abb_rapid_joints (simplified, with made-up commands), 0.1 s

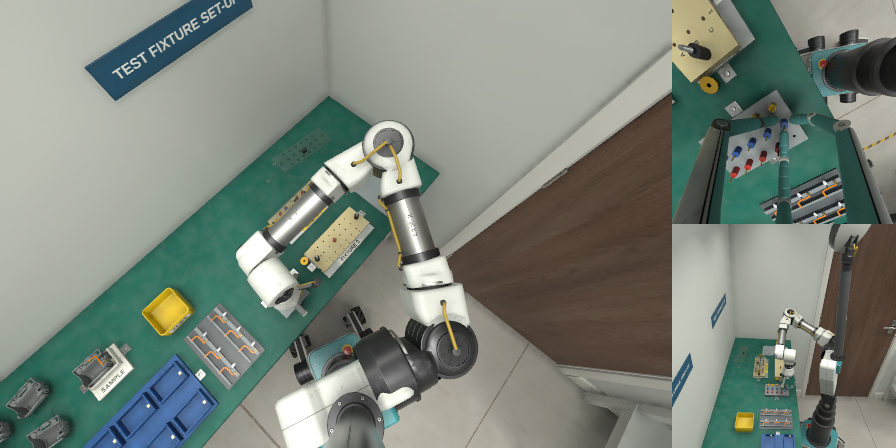R joints 113 15 -104 125 -83 73 146, 300 46 32, 0 0 -100, -78 63 1, 20, tips 0 -16 199, 14 8 199, -14 8 199. Torso joints 242. Base. Camera 151 -27 939, 33 -15 -93, -42 -91 0
MoveAbsJ [113.3,14.9,-104.2,124.7,-83.2,73.3,146.1], v10, fine, tool0;
g_MoveTo 19.6;
Set_thumb [0.0,-16.1,199.1];
Set_index [14.3,8.0,199.3];
Set_middle [-13.7,8.3,199.3];
Set_torso [242.3];
Set_base [0.0,0.0,0.0];

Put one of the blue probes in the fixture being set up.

MoveAbsJ [113.3,14.9,-104.2,124.7,-83.2,73.3,146.0], v10, fine, tool0;
g_MoveTo 10.8;
Set_thumb [0.0,-12.1,199.1];
Set_index [10.3,6.0,199.3];
Set_middle [-9.7,5.3,199.3];
